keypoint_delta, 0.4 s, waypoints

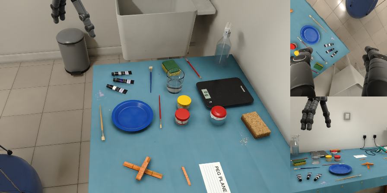R -268 470 855, 0 100 0, -79 0 62, 152, tips 0 -92 177, 15 90 178, -15 90 178. Camera 817, -1 71 71, 100 1 0

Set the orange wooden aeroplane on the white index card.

R504503493496500504503500498t500509500i500491500m500491500
